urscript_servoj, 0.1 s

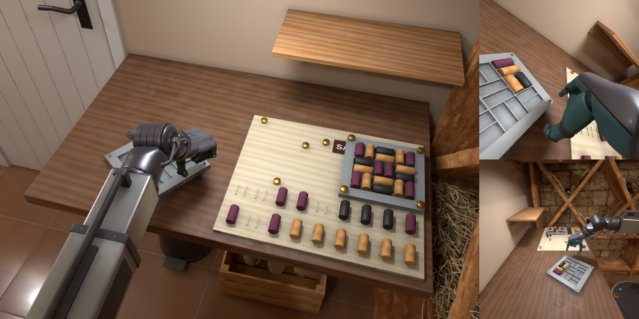R joints 13 94 99 -14 -55 24, 727 -180 932, 7 -1 -100, 84 -54 6, 40, tips 15 7 122, 15 87 123, 6 37 86, -9 31 78, -18 32 70. Torso joints 584. Base. Camera 42 -300 1725, 66 1 -75, 1 -100 0
servoj([0.2287, 1.6396, 0.099, -0.2420, -0.9684, 0.4148])
rq_move(146)
set_thumb([0.015, 0.007, 0.122])
set_index([0.015, 0.087, 0.123])
set_middle([0.006, 0.037, 0.086])
set_ring([-0.009, 0.031, 0.078])
set_little([-0.018, 0.032, 0.070])
set_torso([0.584])
set_base([0.000, 0.000, 0.0000])

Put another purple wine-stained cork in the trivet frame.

servoj([0.3291, 1.6419, 0.062, -0.0958, -0.9260, 0.1784])
rq_move(147)
set_thumb([0.015, 0.008, 0.122])
set_index([0.015, 0.087, 0.122])
set_middle([0.007, 0.036, 0.087])
set_little([-0.018, 0.033, 0.071])
set_base([0.000, 0.000, -0.0002])
